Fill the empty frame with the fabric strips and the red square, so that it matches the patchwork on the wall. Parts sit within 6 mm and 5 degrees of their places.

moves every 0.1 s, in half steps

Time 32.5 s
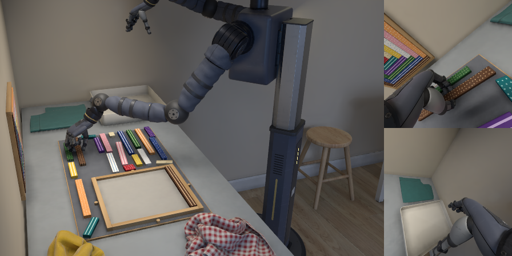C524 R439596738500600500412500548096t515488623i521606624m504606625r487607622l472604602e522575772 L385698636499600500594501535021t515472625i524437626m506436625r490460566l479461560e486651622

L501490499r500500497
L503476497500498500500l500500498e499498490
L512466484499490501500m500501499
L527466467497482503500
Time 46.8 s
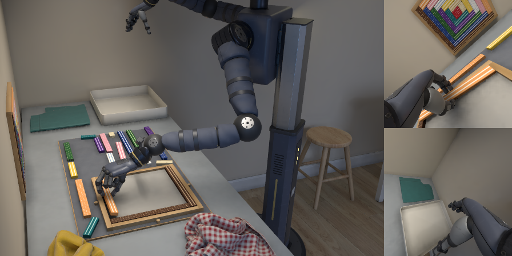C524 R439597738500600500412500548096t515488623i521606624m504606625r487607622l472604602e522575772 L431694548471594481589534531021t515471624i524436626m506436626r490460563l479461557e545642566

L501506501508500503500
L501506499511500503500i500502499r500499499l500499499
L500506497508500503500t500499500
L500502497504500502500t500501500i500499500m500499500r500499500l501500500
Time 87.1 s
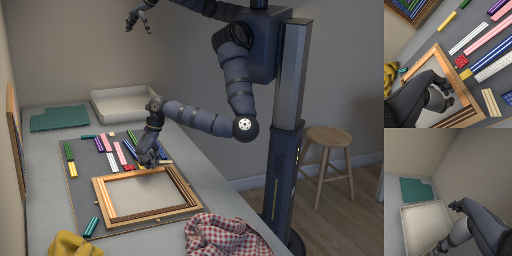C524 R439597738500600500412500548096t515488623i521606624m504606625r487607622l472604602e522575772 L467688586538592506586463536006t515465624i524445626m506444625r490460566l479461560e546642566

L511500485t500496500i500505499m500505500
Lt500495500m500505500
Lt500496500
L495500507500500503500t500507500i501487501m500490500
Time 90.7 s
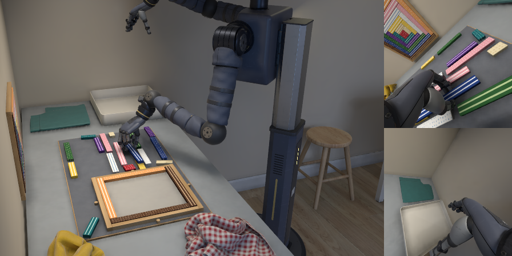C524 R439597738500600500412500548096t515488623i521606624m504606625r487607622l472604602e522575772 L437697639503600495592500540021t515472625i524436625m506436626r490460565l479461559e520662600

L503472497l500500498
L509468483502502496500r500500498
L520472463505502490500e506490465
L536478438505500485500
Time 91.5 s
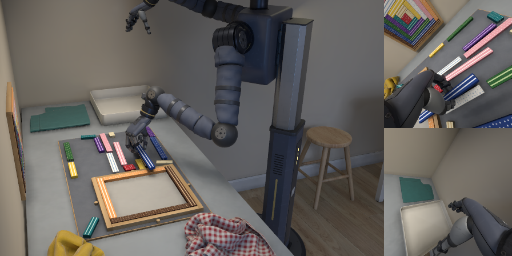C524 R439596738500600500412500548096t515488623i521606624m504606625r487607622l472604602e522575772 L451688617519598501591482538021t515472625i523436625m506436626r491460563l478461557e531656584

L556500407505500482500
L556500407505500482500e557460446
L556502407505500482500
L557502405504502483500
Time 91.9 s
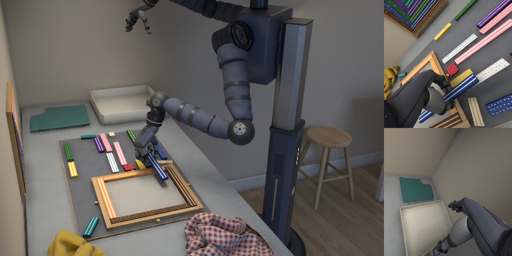C524 R439596738500600500412500548096t515488623i521606624m504606625r487607622l472604602e522575772 L464689597532595505587469537021t515472625i523436625m506436626r491460563l478461557e543648573

L557500405504500486500
L557502408
L554502414500500497500
L545502430
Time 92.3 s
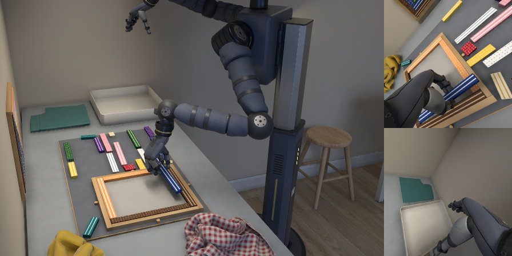C524 R439597738500600500412500548096t515488623i521606624m504606625r487607622l472604602e522575772 L476689577538592507585462536021t515472625i523436625m506436626r491460563l478461557e557640568

L531502451
L515502475
hold
L500500500
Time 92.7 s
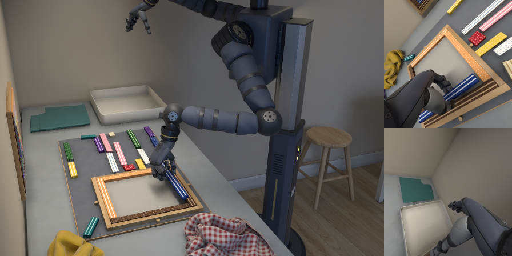C524 R439597738500600500412500548096t515488623i521606624m504606625r487607622l472604602e522575772 L480689571538592507585462536021t515472625i523436625m506436626r491460563l478461557e562637568

hold
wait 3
L500500503
hold
hold
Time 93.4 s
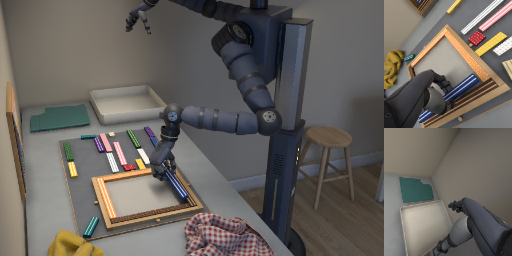C524 R439597738500600500412500548096t515488623i521606624m504606625r487607622l472604602e522575772 L480689571538592506585462536021t515472625i523436625m506436626r491460563l478461557e562637568

hold
L499500501493506498500
L497502503489512497500
L497510503492510497500
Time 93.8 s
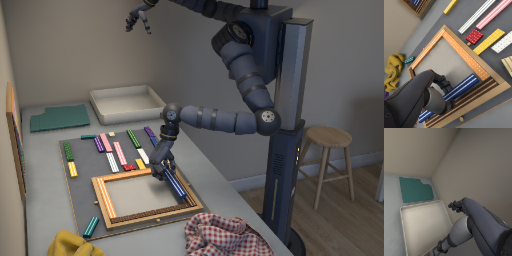C524 R439596738500600500412500548096t515488623i521606624m504606625r487607622l472604602e522575772 L480690571540592500587463533021t515472625i523436625m506436626r491460563l478461557e561637567

L499518501
L501520501
L501518501
L500512503
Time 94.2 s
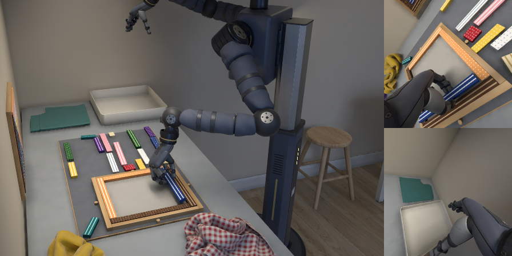C524 R439596738500600500412500548096t515488623i521606624m504606625r487607622l472604602e522575772 L480694571540592499587462533021t515472625i523436625m506436626r491460563l478461557e561638567

L497506506
L498504504506500503500
L500506500510500505500
L501506499511500503500
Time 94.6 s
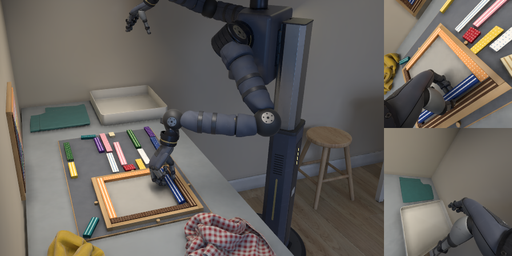C524 R439597738500600500412500548096t515488623i521606624m504606625r487607622l472604602e522575772 L479695572538592503587463531021t514472625i523436625m506436626r491460563l478461557e562638568

L501506499508500503500t501497499i500501500l500500499
L500502500506500503500t500499500m500501500l500500499
L500498500t500501500i500499500m500499500l500500501
Lt500502500i500498500m500497500l500500501
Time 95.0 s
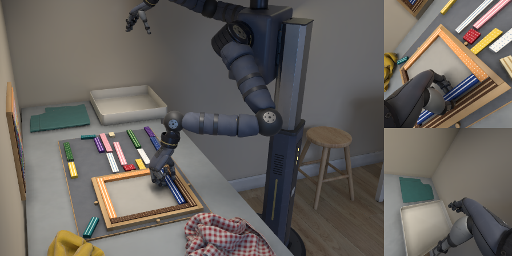C524 R439597738500600500412500548096t515488623i521606624m504606625r487607622l472604602e522575772 L479695572537593506588463530023t514473625i523435626m506435626r491460563l478461557e563638569

L501498501t500503500i500496500m500496500
Lt500505500i500495500m500495500r500500501
Lt500503500i500497500r500500502l501500501
hold
Lt501500500r500500502l501500502
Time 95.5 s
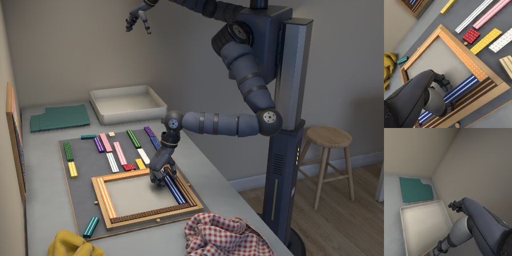C524 R439597738500600500412500548096t515488623i521606624m504606625r487607622l472604602e522575772 L479695572537593506588463530032t514477625i523430626m506430626r491460565l479461559e563638569

Ll500500501
hold
L508500503
L515500505
L514500506
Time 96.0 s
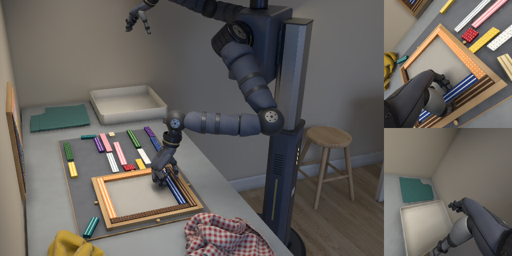C524 R439597738500600500412500548096t515488623i521606624m504606625r487607622l472604602e522575772 L481695573537593506588463530032t515477625i523430625m506430626r491460565l479461559e565638569

hold
L500500500
L496496498
L494480497i501500500
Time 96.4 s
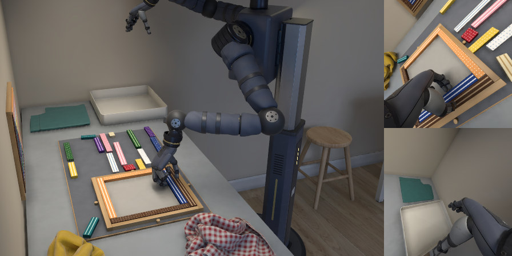C524 R439597738500600500412500548096t515488623i521606624m504606625r487607622l472604602e522575772 L481695573537593506588463530032t515477625i523430626m506430626r491460565l479461559e565638569

L496466501t500497500i500501500m500501500
L493470517t500495499i500502500m500502499r499500499l500500499
L491484538t500498500m500502500r499500501l500500501
L485492564r500500501l500500501
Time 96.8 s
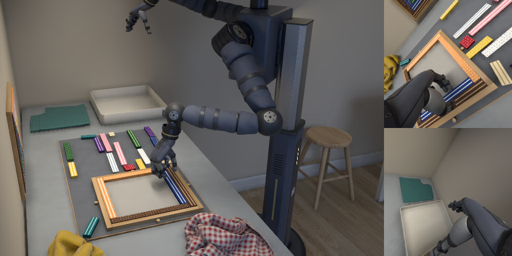C524 R439596738500600500412500548096t515488623i521606624m504606625r487607622l472604602e522575772 L480689578537593506588463530027t515474625i524432626m506431625r490460566l478461560e563638568

L482492584t500501500m500501500
L480494594
L481498598
L481500598500500506500
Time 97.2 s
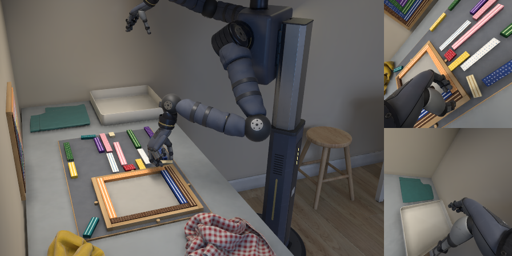C524 R439597738500600500412500548096t515488623i521606624m504606625r487607622l472604602e522575772 L475689598536593506588464530027t515474624i524432626m506432625r490460566l478461560e555645572

L481500598498500513500
L484498598498500518500e477534537
L485498600498500521500e482532540
L484498598497500524500
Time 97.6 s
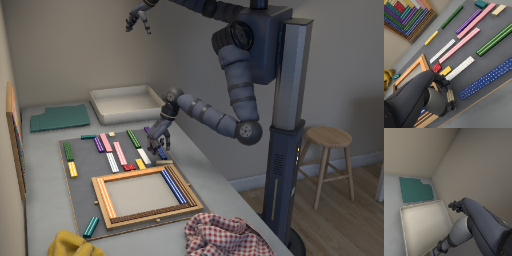C524 R439596738500600500412500548096t515488623i521606624m504606625r487607622l472604602e522575772 L471689619523597504592477531027t515474624i524432626m506432625r490460566l478461560e549652580

L482500600496500525500
L484504598496500525500
L485508591497500524500
L488510573498500521500
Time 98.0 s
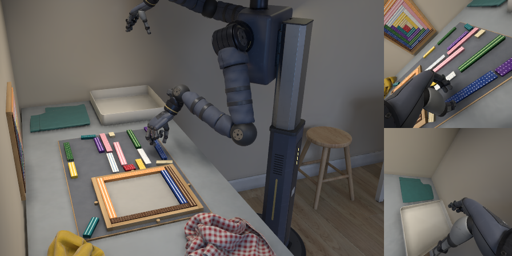C524 R439597738500600500412500548096t515488623i521606624m504606625r487607622l472604602e522575772 L467690639505600501595495531027t515474624i524432626m506432625r490460566l478461560e547659593

L493510552498500515500
L497506527500500508500
hold
hold
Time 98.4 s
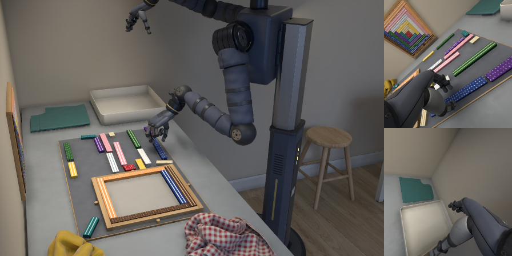C524 R439597738500600500412500548096t515488623i521606624m504606625r487607622l472604602e522575772 L466691644500600500595500531027t515474624i524432626m506432625r490460566l478461560e547661597

hold
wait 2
L499502499
hold
hold
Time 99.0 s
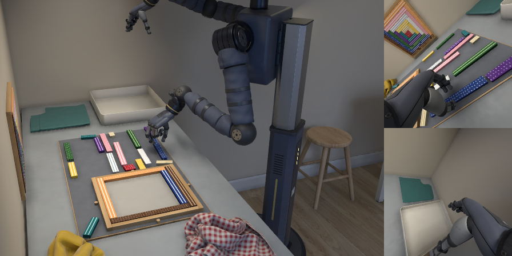C524 R439597738500600500412500548096t515488623i521606624m504606625r487607622l472604602e522575772 L466691644500600500595500531027t515474624i524432626m506432625r490460566l478461560e547661597

hold
L501514499
L500528497e505496490
L500532497e505496490
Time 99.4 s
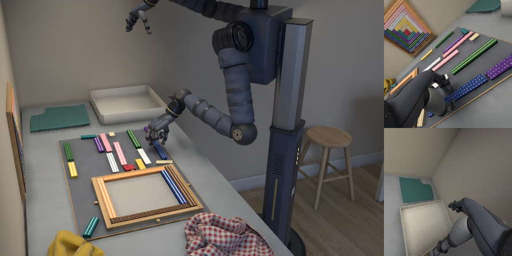C524 R439596738500600500412500548096t515488623i521606624m504606625r487607622l472604602e522575772 L466695643500600500595500531027t515474624i524432626m506432625r490460566l478461560e548660596

L501528499e503498494
L501520501
L500510500499500501500
hold
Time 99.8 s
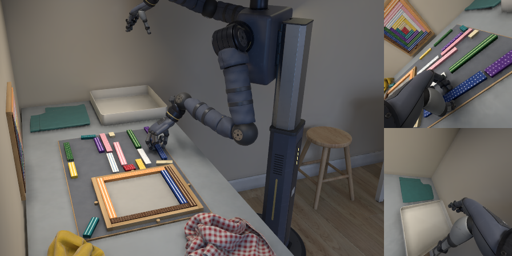C524 R439597738500600500412500548096t515488623i521606624m504606625r487607622l472604602e522575772 L466698643500600499595501532027t515474624i524432626m506432625r490460566l478461560e548660596

hold
Lt500496500i500505500m500504500
Lt500495500m500505500
Lt500495500i500506500m500505500
Lt500499500i500501500m500501500
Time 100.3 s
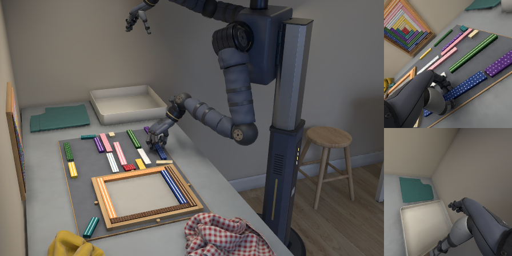C524 R439597738500600500412500548096t515488623i521606624m504606625r487607622l472604602e522575772 L466698643500600499595501531021t515472625i524436626m506436626r490460566l478461560e549660596

Lt500497499i500502499m500501499r500500499l501500499
L501486501t500496499r500500498l501500498
L500472497500498500500r500500497l500500497
L500468482499490501500
